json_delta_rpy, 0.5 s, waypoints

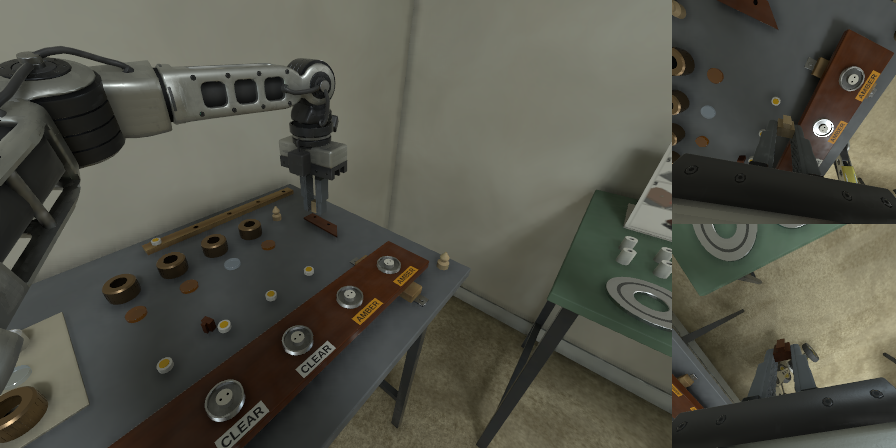R 495 -331 1017, 0 0 -100, -50 -87 0, 19. L 535 262 984, 0 0 -100, -19 -98 0, 19. Base. Head 24 33. Camera 122 36 1247, 77 34 -54, 41 -91 0

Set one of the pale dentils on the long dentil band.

{"right": {"position": {"x": 0.0, "y": 0.1, "z": 0.2}, "grip": 0.00}, "left": {"position": {"x": -14.5, "y": 0.2, "z": 33.0}, "rotation": {"roll": 0.0, "pitch": 0.0, "yaw": -19.1}, "grip": 0.00}, "base": {"forward": -0.1, "left": 0.0, "turn_left": 0.0}}
